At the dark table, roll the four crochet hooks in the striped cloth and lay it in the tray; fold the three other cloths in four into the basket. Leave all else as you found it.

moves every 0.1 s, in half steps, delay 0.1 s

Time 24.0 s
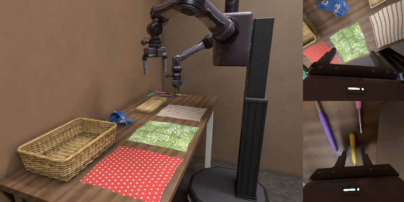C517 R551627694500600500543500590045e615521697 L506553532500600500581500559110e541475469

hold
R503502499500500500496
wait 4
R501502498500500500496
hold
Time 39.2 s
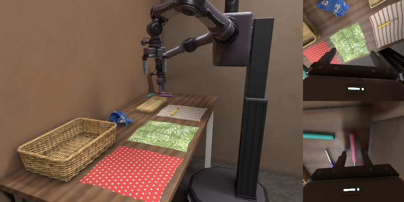C517 R519625714500600500535500594045e575524677 L506553532500600500581500559110e541475469

R501508498
R504504497
hold
hold
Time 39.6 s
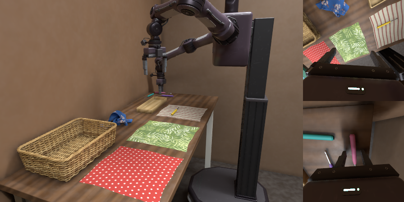C517 R519627714500600500535500594045e574526675 L506553532500600500581500559110e541475469

hold
R503500499500500500496
hold
hold
hold
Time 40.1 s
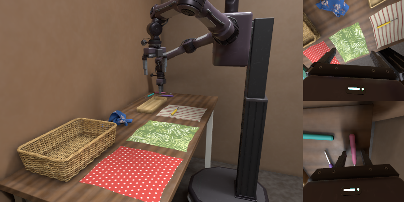C517 R519627714500600500535500594045e574526675 L506553532500600500581500559110e541475469

R503502499500500500496
hold
R502500496500500500496
hold
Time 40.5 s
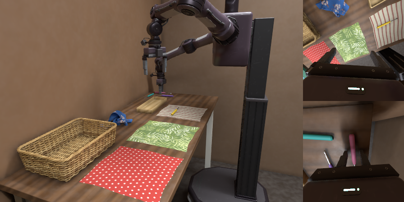C517 R519627714500600500535500594037e573527674 L506553532500600500581500559110e541475469

R503500499500500500496
R503500499
R502500496501500503496
R503500499
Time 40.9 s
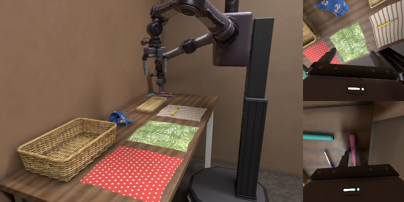C517 R519627714501600500535500594029e573527673 L506553532500600500581500559110e541475469

R504500502500500500496
hold
R502500496500500500496
hold
